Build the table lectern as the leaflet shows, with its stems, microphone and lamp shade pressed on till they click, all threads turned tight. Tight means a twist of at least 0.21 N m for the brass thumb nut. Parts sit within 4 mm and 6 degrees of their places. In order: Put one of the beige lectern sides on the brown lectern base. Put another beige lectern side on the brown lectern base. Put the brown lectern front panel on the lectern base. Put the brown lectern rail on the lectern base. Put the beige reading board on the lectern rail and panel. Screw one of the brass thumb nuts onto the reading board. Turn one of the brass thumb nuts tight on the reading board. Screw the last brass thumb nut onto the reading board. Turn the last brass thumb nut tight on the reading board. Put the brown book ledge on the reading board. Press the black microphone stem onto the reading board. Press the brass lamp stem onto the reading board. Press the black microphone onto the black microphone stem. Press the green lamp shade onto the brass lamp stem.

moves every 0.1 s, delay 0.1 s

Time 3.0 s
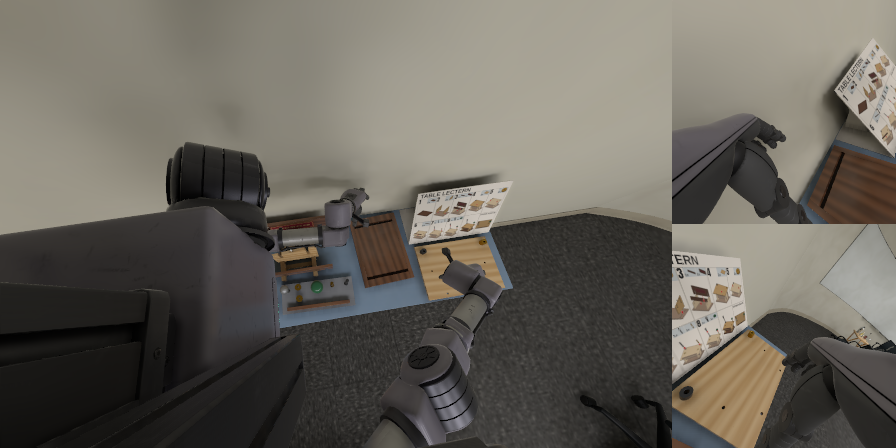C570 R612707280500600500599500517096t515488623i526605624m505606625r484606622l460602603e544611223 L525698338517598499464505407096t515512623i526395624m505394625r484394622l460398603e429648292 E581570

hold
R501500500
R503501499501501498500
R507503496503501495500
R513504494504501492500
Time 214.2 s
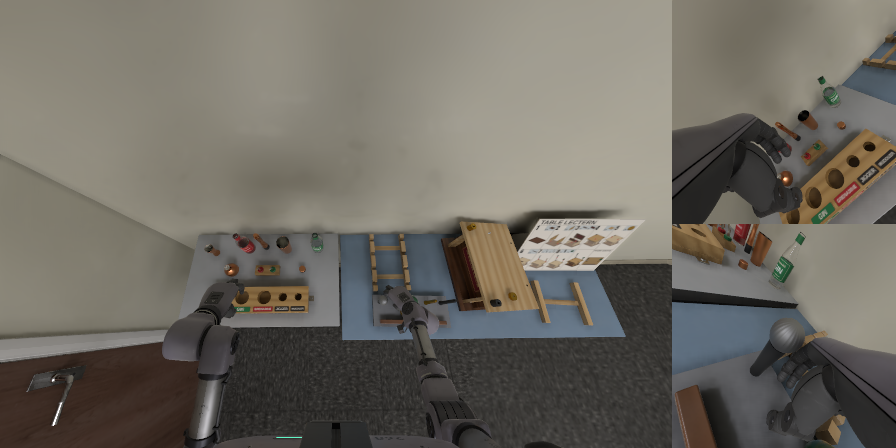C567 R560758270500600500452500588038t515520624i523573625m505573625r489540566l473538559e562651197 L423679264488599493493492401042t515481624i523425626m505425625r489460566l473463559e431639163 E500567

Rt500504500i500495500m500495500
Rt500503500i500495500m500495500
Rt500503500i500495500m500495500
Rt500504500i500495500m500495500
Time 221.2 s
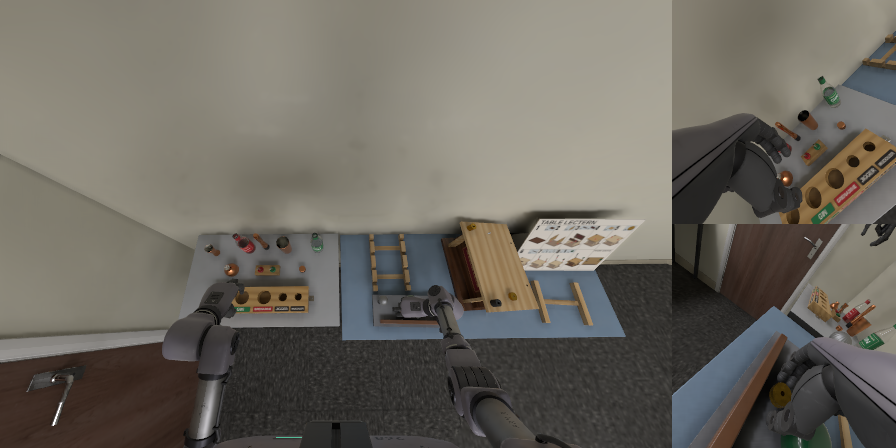C567 R573758257500600500400500502038t515520625i523573625m505573625r489540566l473538559e576649214 L423679264488599493493492401042t515481624i523425626m505425625r489460566l473463559e431639163 E500567

Rt500505500i500495500m500496500
Rt500505500i499495500m500496500
Rt500504500i500495500m500496500
Rt500505500i500499500m500496500
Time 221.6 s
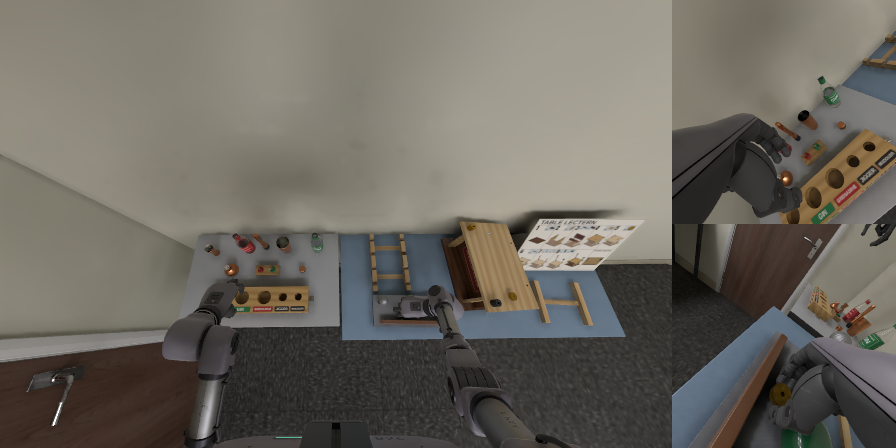C567 R573758257500600500400500502026t515526625i522567626m505567625r489540566l473538559e576649213 L423679264488599493493492401042t515481624i523425626m505425625r489460566l473463559e431639163 E500567

Rt500500499m500496500
Rt501513496i499492498m500495498r500500499l500500499
Rt503525492i499485496m500490496r500500497l500500497
Rt503527491
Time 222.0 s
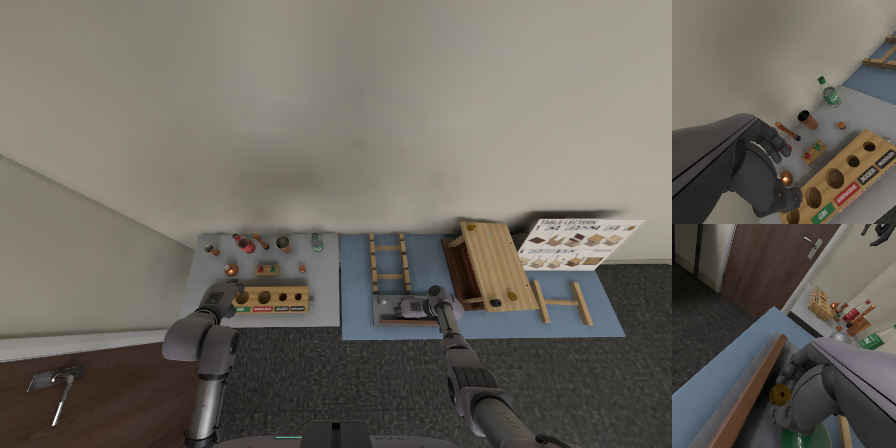C567 R573758257500600500400500502024t515527624i522566626m505566625r489540566l473538559e576649213 L423679264488599493493492401042t515481624i523425626m505425625r489460566l473463559e431639163 E500567

R500496500m500490496r500500497
R500491500i499486496r500500497l500500498
R500485500m500489495l500500498
R500479501r500500497l500500498
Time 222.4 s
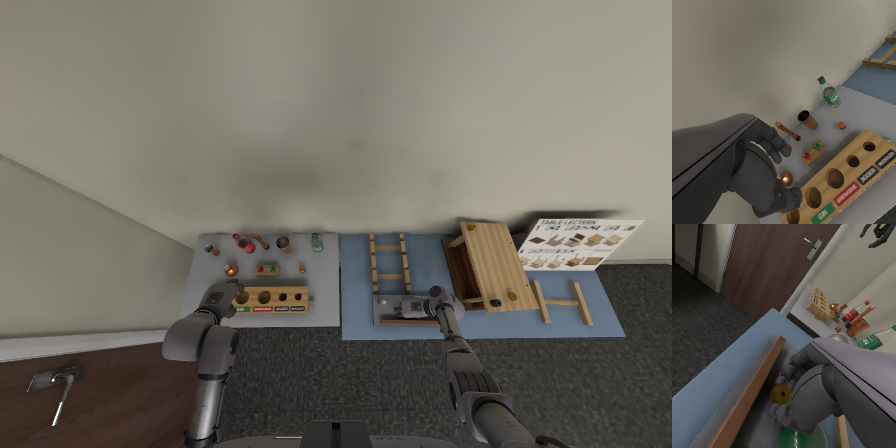C567 R573756257500600500400500502022t514529624i522566626m505566625r489540562l473538556e576649211 L423679264488599493493492401042t515481624i523425626m505425625r489460566l473463559e431639163 E500567

R500469501t504527490i499485495m500488495r500500497l500501498
R501458500t504530488i499483494m500487494l500501498
R501447500t505533486i498481493m500485493r500501497l500501498
R501440500l500501498
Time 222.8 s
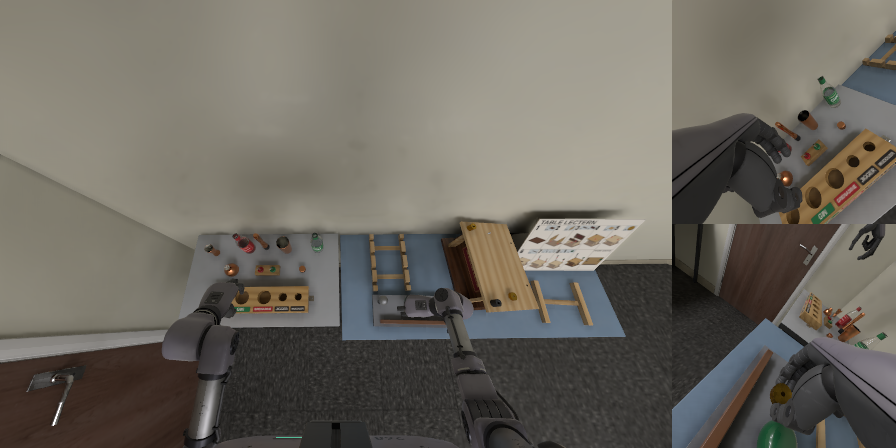C567 R573737257501600500400501502022t514529624i522565626m505565624r488540558l473539553e582646194 L423679264488599493493492401042t515481624i523425626m505425625r489460566l473463559e430639163 E500567

R500435501t505533486
R500436501r500501499
R500441501
R500448500
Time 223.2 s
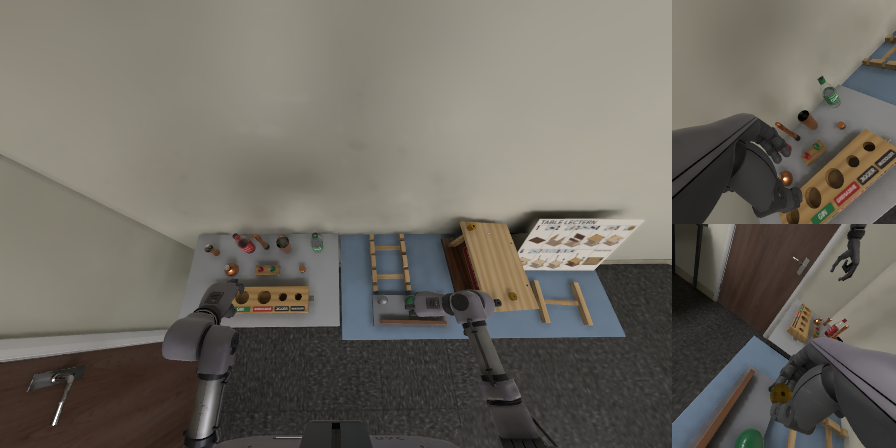C567 R573713258501600500400501502021t514529624i522565625m505565624r488542556l472539552e592641185 L423679264488599493493492401042t515481624i523425626m505425625r489460566l473463559e430639163 E500567

R499457500
R499466500
R499481500
hold
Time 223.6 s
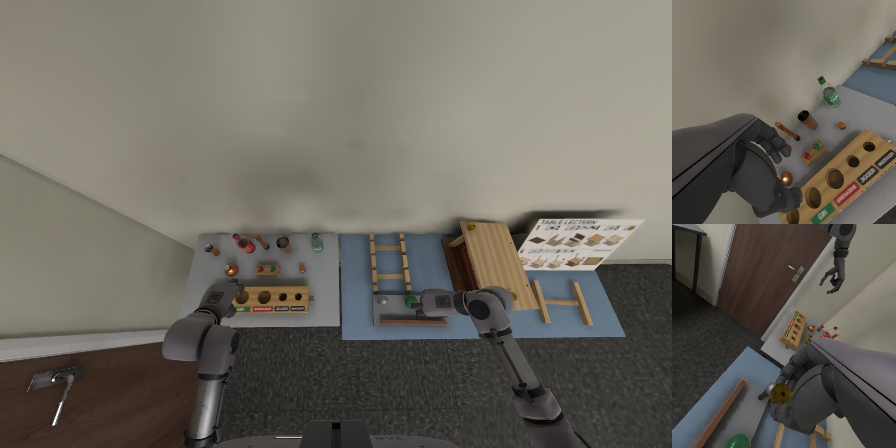C567 R573696257501600500400501502021t514529624i522565625m505565624r488542556l472539552e605631182 L423679264488599493493492401042t515481624i523425626m505425625r489460566l473463559e430639163 E500567

hold
hold
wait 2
R501500500t507533486r500501499l500501499
hold
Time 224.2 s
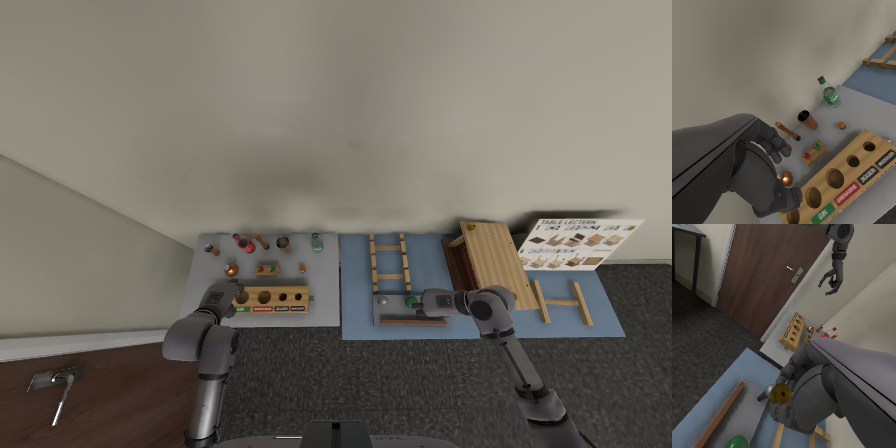C567 R573696257500600500400500502021t514529624i522565625m505565624r488542556l472539552e606630182 L423679264488599493493492401042t515481624i523425626m505425625r489460566l473463559e431639163 E500567

R501500500
hold
hold
B501498500
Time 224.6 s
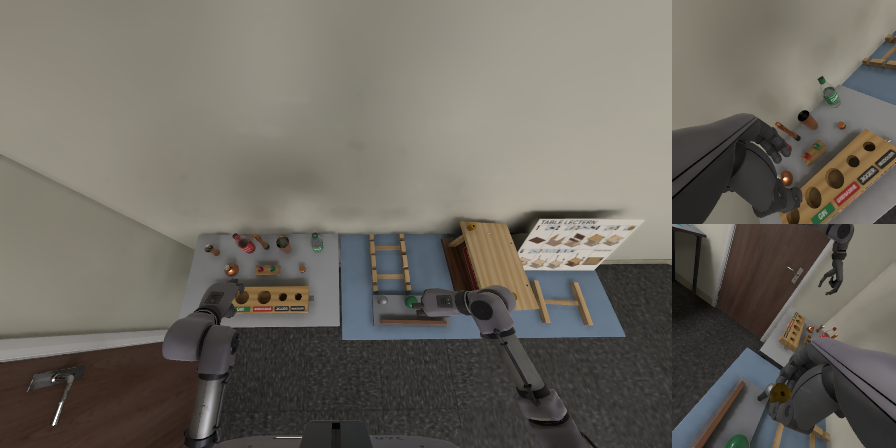C567 R573696257500600500400500502021t516529624i522565626m505565624r488543555l472540551e607630182 L423679264488599493493492401042t515481624i523425626m505425625r489460566l473463559e431639163 E500567

B505492500
B511483500
B516474500
B521466499
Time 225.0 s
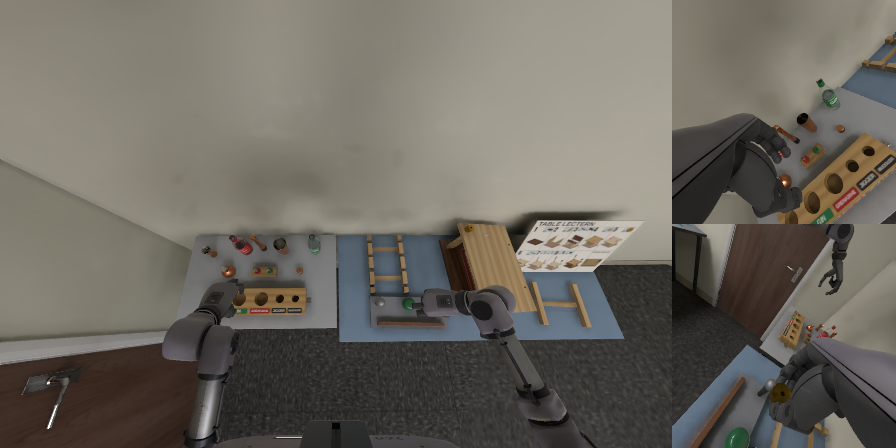C567 R575698258500600500400500503021t516529624i522565626m505565624r488543555l472540551e608633183 L425681266488599493492492401042t515481624i523425626m505425625r489460566l473463559e432641165 E500567

B526459499
Rt504533486m500486494 B530453499
B533448500
B534445500
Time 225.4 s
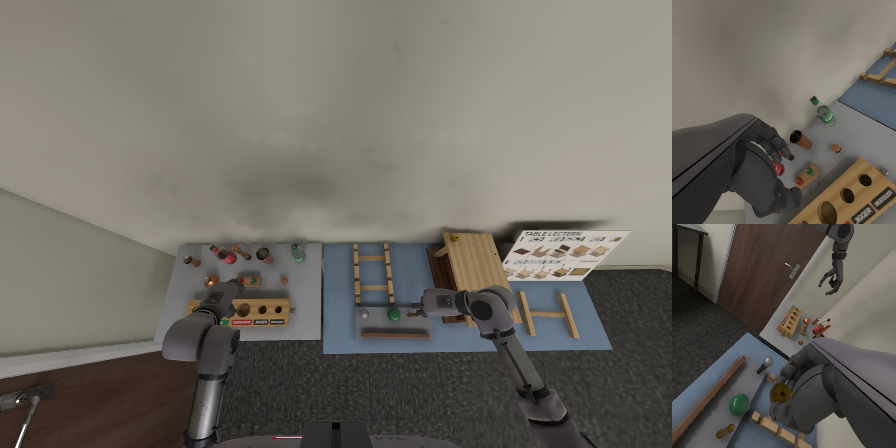C567 R581697260500600500400500503021t515529624i522565625m505565624r488543555l472540551e610632183 L430680268488599494491492401042t515481624i523425626m505425625r489460566l473463559e434640166 E500567

B535443499
B537441499
B537442499
B535444499
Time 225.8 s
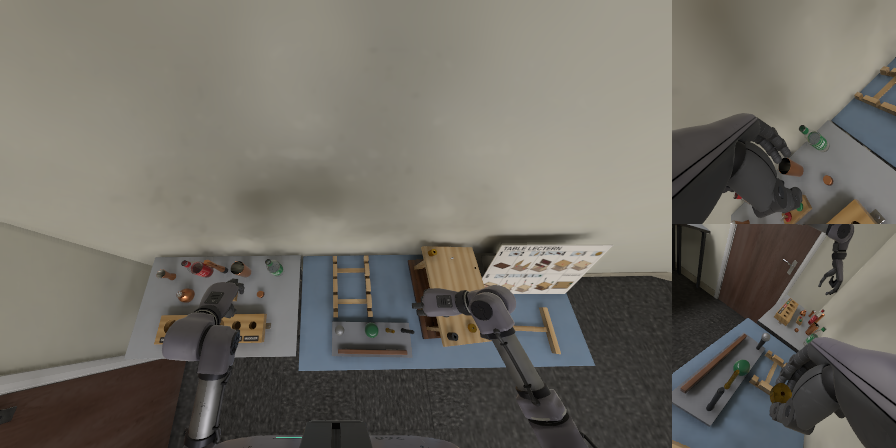C567 R584697264500600500400500501021t515529624i522565625m505565624r488543555l472540551e618631189 L433680270488599493493492401042t515481624i523425626m505425625r489460566l473463559e442640169 E500567

B532448499
B529454500
B526460500
L499500500 B522466499
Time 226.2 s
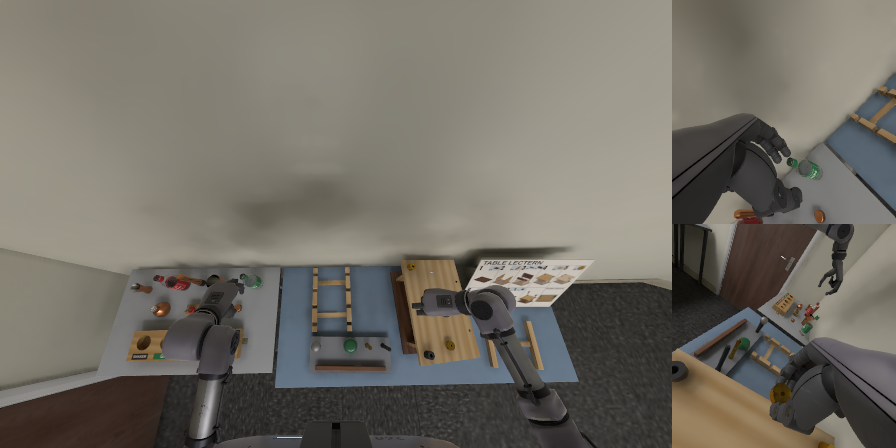C567 R574697255500600500400500503021t515529624i522565625m505565624r488543555l472540551e605632178 L424681262488599493492492401042t515481624i523425626m505425625r489460566l473463559e429641160 E500567

R500500500 B516474499
B510483500
B505491500
hold
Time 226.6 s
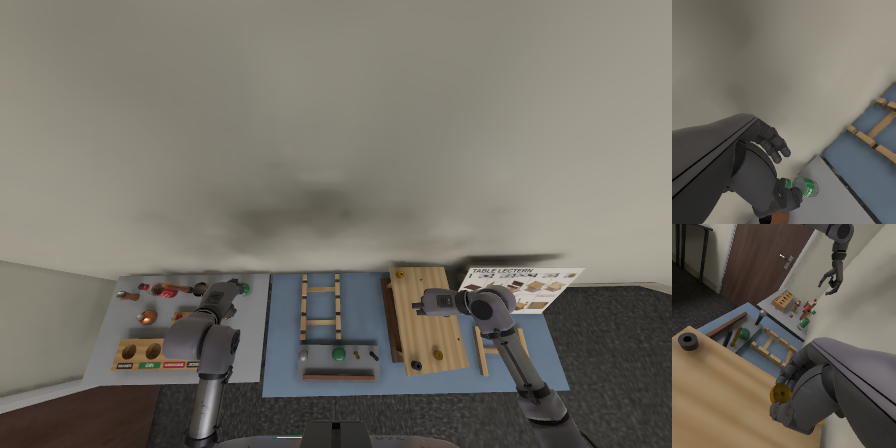C567 R574698258500600500400500503021t515529624i522565625m505565624r488543555l472540551e607632182 L424681265488599493492492401042t515481624i523425626m505425625r489460566l473463559e430641165 E500567

hold
hold
hold
R506504510499501503500
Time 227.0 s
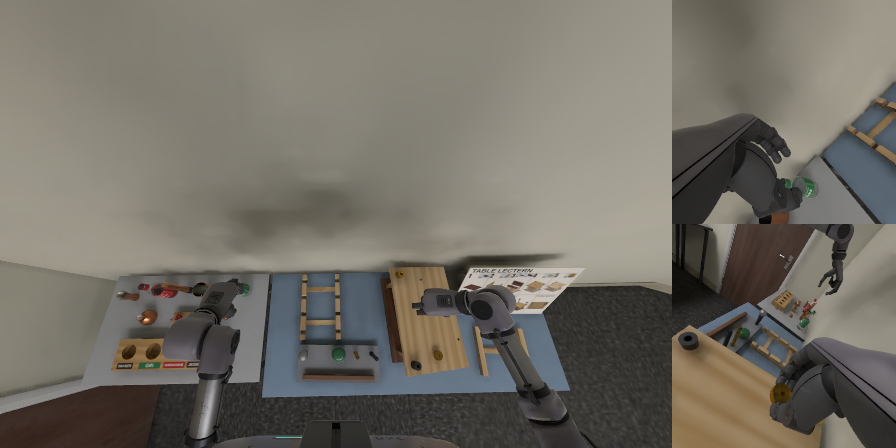C567 R573698255500600500400500502021t515529624i522565625m505565624r488543555l472540551e607632179 L423681261488599493492492401042t515481624i523425626m505425625r489460566l473463559e431641161 E500567

R512508522498503505500
R518511532498504507500
R519513535498504509500
R523515541498505510500
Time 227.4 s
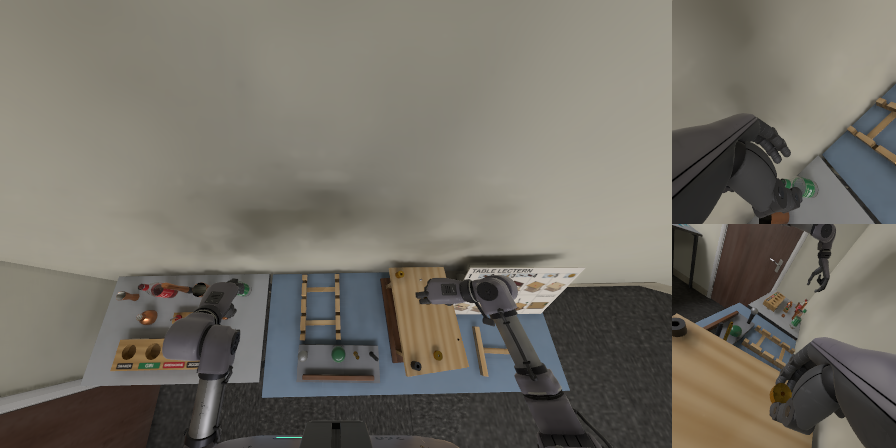C567 R580702266490599497401490507021t515529624i522565625m505565624r488543555l472540551e607635192 L423681261488599493492492401042t515481624i523425626m505425625r489460566l473463559e431641161 E500567

R524516545498506511500
R520516539498505510500
R513516528499504508500
R505515516
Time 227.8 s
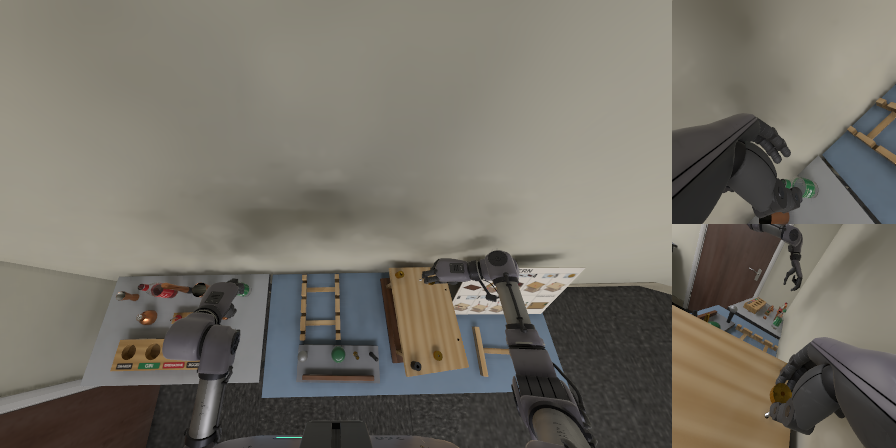C567 R587709282474597496404475515021t515529624i522565625m505565624r488543555l472540551e602639213 L423681261488599493492492401042t515481624i523425626m505425625r489460566l473463559e431641160 E500567

R500513505500501501500
R498511500
R498507499
R499503500
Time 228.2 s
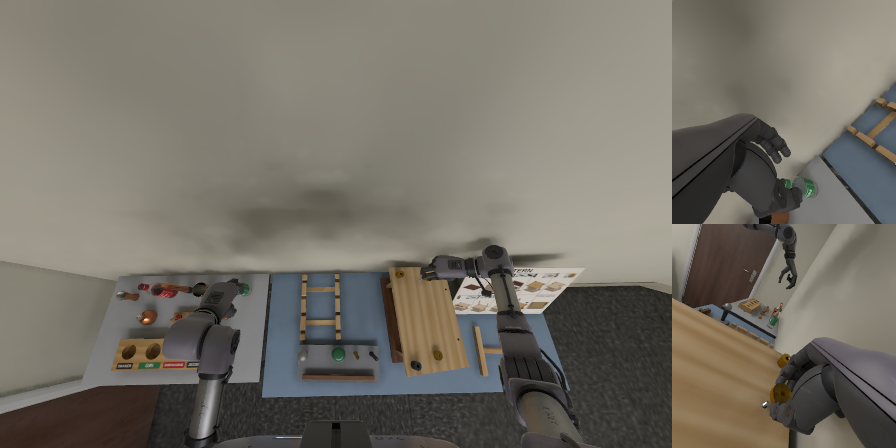C567 R587713284473596496405474515021t515529624i522565625m505565624r488543555l472540551e600640217 L423681261488599493492492401042t515481624i523425626m505425625r489460566l473463559e431641161 E500567

hold
hold
hold
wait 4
R498505499499500500500
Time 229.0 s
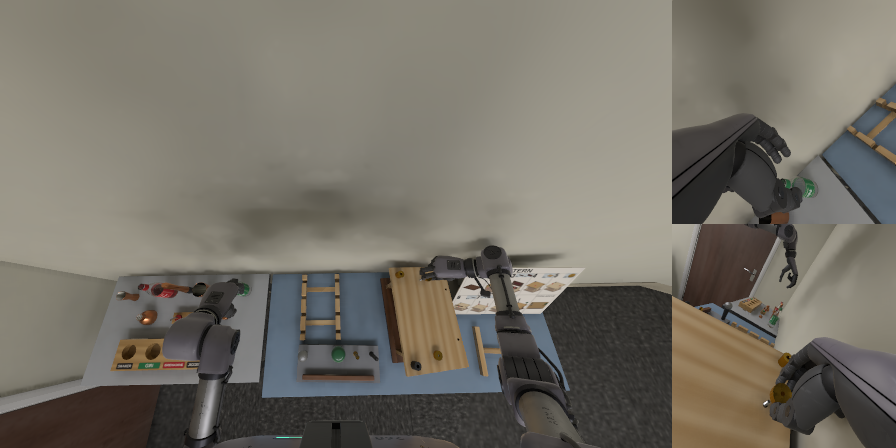C567 R586714284473596496405474515021t515529624i522565625m505565624r488543555l472540551e599640217 L423681261488599493492492401042t515481624i523425626m505425625r489460566l473463559e431641161 E500567

R497510499498500500500
R496511500498500500500
R497509500
R498506500
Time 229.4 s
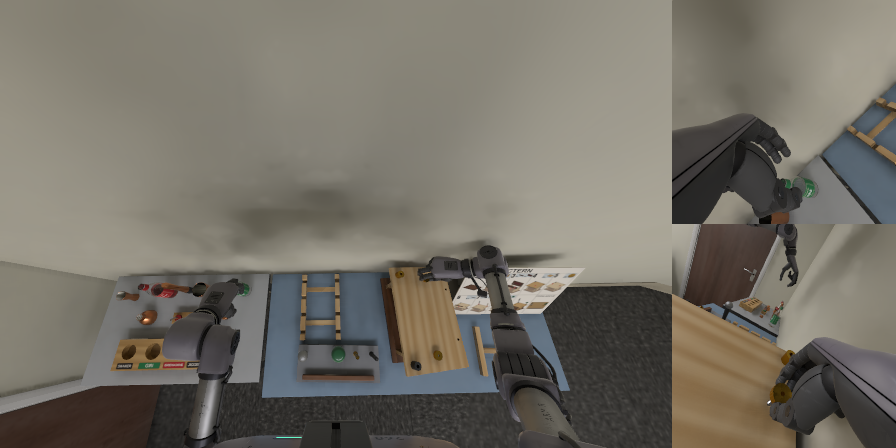C567 R585717283473596494405474516021t515529624i522565625m505565624r488543555l472540551e597641219 L423681261488599493492492401042t515481624i523425626m505425625r489460566l473463559e431641161 E500567

R499505499500501500500
R500504500499504500500
R499503500498508500500
R499504500497513500500
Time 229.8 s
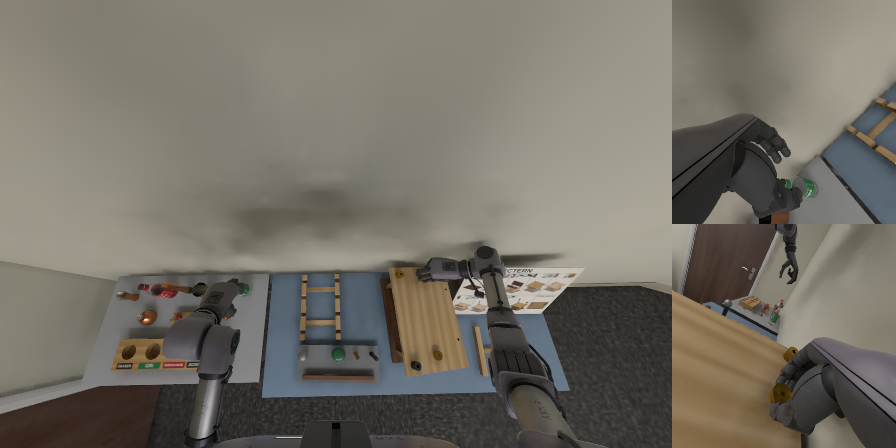C567 R585719283473596494405475519021t515529624i522565625m505565624r488543555l472540551e596641220 L423681261488599493492492401042t515481624i523425626m505425625r489460566l473463559e431641161 E500567

R499505499496515500500
R499503499497510500500
hold
hold
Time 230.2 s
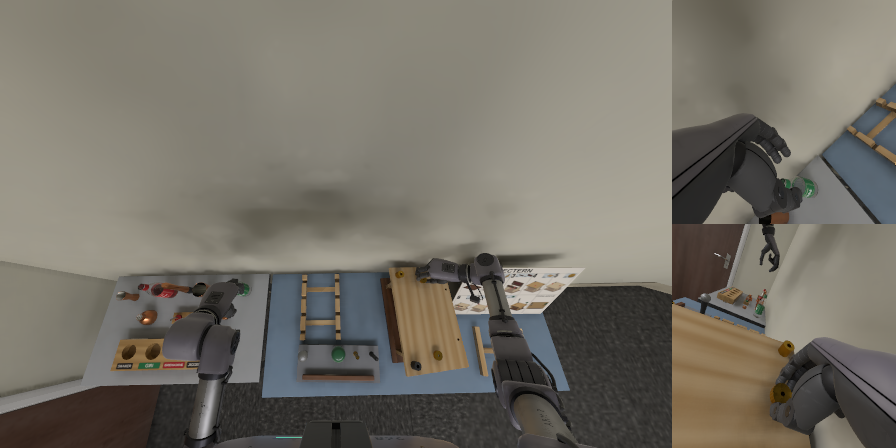C567 R584721283472596494410476537021t515529624i522565625m505565624r488543555l472540551e597642215 L423681261488599493492492401042t515481624i523425626m505425625r489460566l473463559e430641161 E500567

R499501499502502498500t503531487m500488495
R498502498503506497500t503528489i499483494m500489496
R498502498499516498500t503525491i499485495m500490497
R499501499494527499500t505524492i499486495m500491497
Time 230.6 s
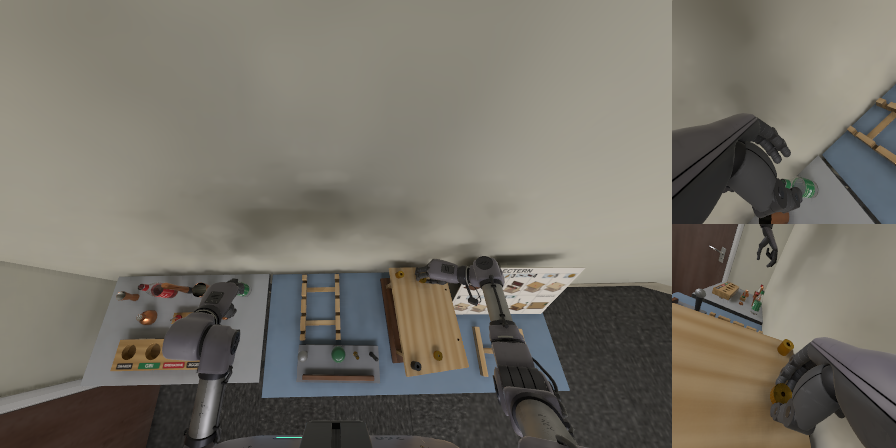C567 R584722283474597497411477540022t513529624i522565625m505566624r488543555l472540551e597642211 L423681261488599493492492401042t515481624i523425626m505425625r489460566l473463559e430641161 E500567

R499501499490538499500t505523493i499487496
R499501499488546499500t505522493m500491497
R499501499487550499500t505521493i499488496m500492497
R499501499487549499500
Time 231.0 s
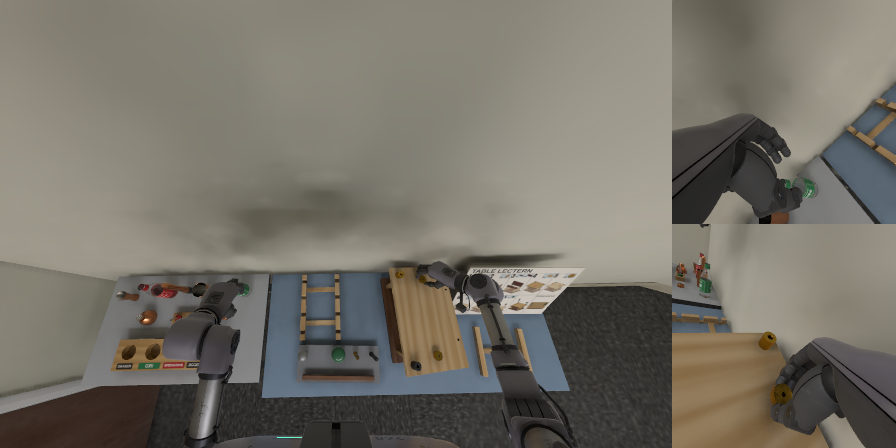C567 R584722283475597497442487581022t513529624i522565625m505566625r488543555l472540551e597642196 L423681261488599493492492401042t515481624i523425626m505425625r489460566l473463559e430641161 E500567

R499500500488547499500t505520494
R499500500489546498500
R499501500488548498500
R499500500486550498500
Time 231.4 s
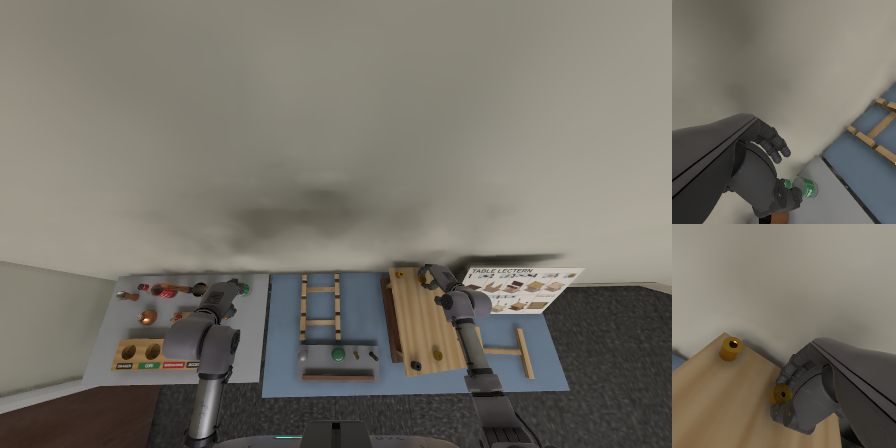C567 R584721283474596498517507598022t514529624i522565625m505566625r488543555l472540551e578648184 L423681261488599493492492401042t515481624i523425626m505425625r489460566l473463559e431641161 E500567

R499500501486551498500
R499500501486552498500
R499500501486552498500
R500500501486550498500
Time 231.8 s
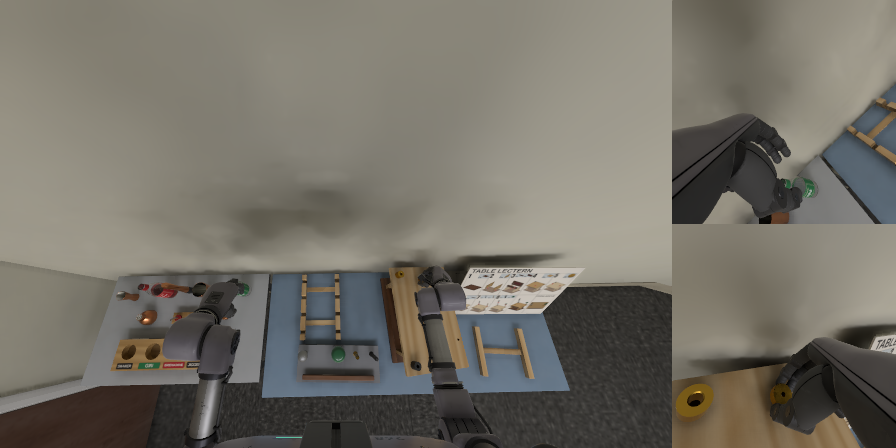C567 R583721283473596499573521566022t514529624i522565625m505566625r488543555l472540551e564652189 L423681261488599493492492401042t515481624i523425626m505425625r489460566l473463559e431641161 E500567

R500500501490535498500
R499500501494516499500
hold
hold
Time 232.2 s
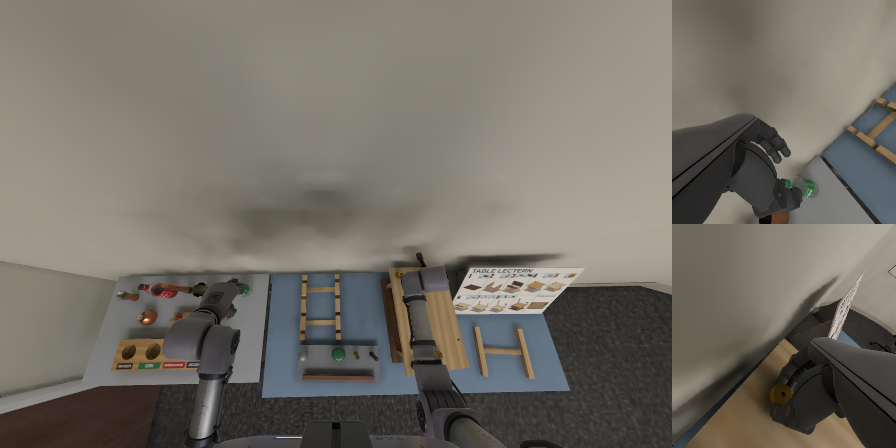C567 R584721283474597499595526519022t514529624i522565625m505566625r488543555l472540551e557653200 L423681261488599493492492401042t515481624i523425626m505425625r489460566l473463559e431641161 E500567

R500499498500498500500t504517495i499489497m500493498
R500499497501495500500t502508498i500495499m500497499
R500500497502494500500t499500500i500499500m500500499
R500500498502493500500t499499500i500500499m500501500
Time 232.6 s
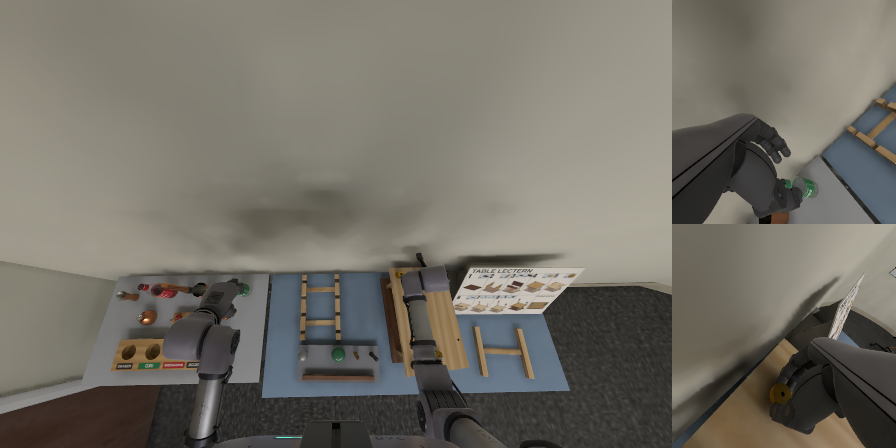C567 R584721283474597498594526522023t515529624i522566626m505566625r488543555l472540551e557653199 L423681261488599493492492401042t515481624i523425626m505425625r489460566l473463559e430641161 E500567

R500500499503487500500t499499500
R500500499504481500500t499499500i500500499m500501500
R500500499507472501500t500498500i500501500m500502500
R500500499510463501500t500494500i500504500m500505500r500499502l500499501
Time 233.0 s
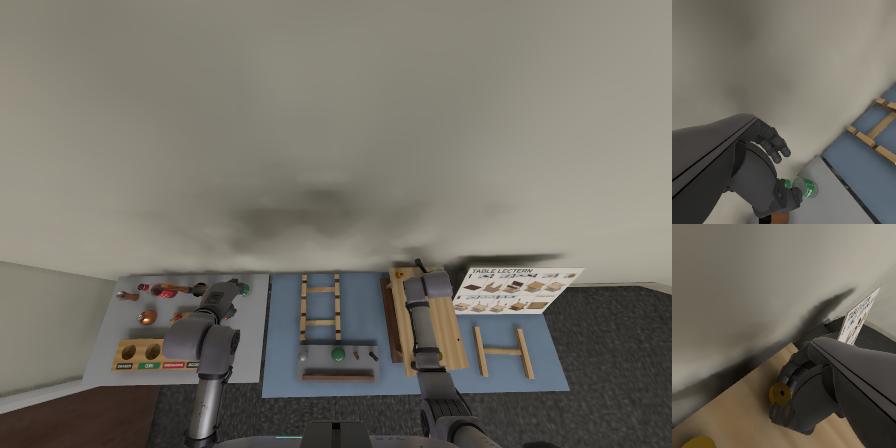C567 R584721283475597498588524540027t514527624i522569625m505568625r488543555l472540551e559653194 L423681261488599493492492401042t515481624i523425626m505425625r489460566l473463559e430641161 E500567

R501500499513453501500t501493500i501506500m500506500r500499505l500499504
R501500499515446502500m500504500r500499505l500499505
R501499500514447502500i500502500r500499505l500499505
R501499500514450501500r500499505l500499504
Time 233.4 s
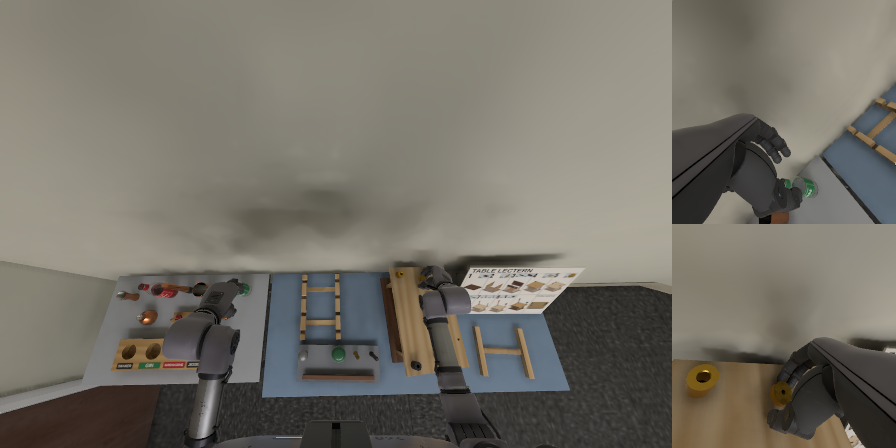C567 R583722282474597497544514589039t515520624i523574625m505573625r488542559l472539554e572650184 L423681261488599493492492401042t515481624i523425626m505425625r489460566l473463559e430641161 E500567

R501499500514452502500r500499505l500499504
R502500500513453502500r500499504l500499503
R502499501512453502500
R501499501513450502500
